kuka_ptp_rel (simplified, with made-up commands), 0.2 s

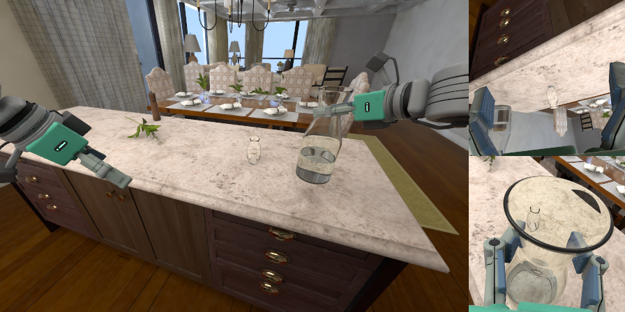R joints 147 55 43 121 53 22 70, 577 -229 281, 81 47 -34, 50 -86 0, 54. L joints 170 41 19 129 -49 -32 4, 440 254 192, 41 -34 -85, 64 77 0, 116. Torso joints 299. Base. Head 0 30. Camera 135 2 407, 86 0 -51, 0 -100 0

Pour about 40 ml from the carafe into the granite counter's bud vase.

R: PTP_REL {A1 -0.11, A2 -0.08, A3 -0.01, A4 -0.15, A5 0.01, A6 -0.10, A7 -0.02}
R: GRIP(43.9)
L: PTP_REL {A1 -0.19, A2 -0.04, A3 0.08, A4 -0.14, A5 0.03, A6 -0.01, A7 -0.05}
SET_base({forward 14.8, left 31.0, turn_left -1.76})
